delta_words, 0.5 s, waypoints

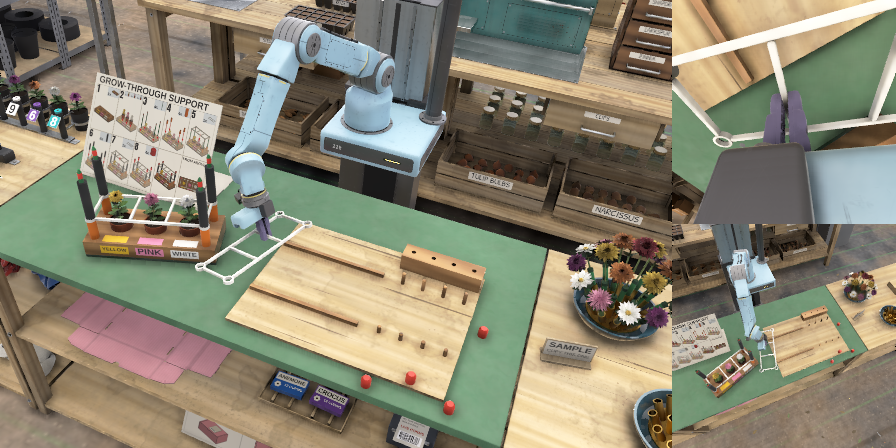R -124 1005 1200, 27 93 -23, -63 -1 -78, 5. Base. Camera 1064, 3 63 78, 100 -5 0

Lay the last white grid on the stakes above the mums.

R right 15 up 196 away 1 tipaway 3 cw 7 tipleft 2 close 5 B500500500
